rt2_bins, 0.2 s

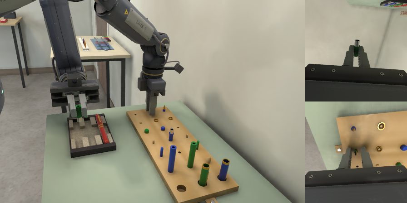R 611 -13 14, 0 0 -100, 0 -100 0, 22. L 370 -197 136, -1 -100 0, 100 -1 0, 10. Base. Camera 347 -657 374, 35 83 -43, 93 -36 6

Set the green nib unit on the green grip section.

0 128 129 128 128 128 128 204 128 128 128 128 128 127 255 128 128 128
